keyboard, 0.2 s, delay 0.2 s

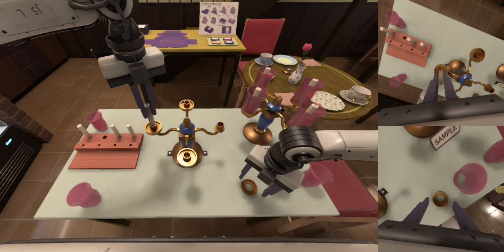R 228 502 155, 0 100 0, 71 0 -70, 76. L -123 290 301, 0 100 0, 87 0 50, 16. Base. Head 0 50. Camera 552, 0 77 64, 100 0 0

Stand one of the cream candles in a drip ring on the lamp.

L> r1 x16
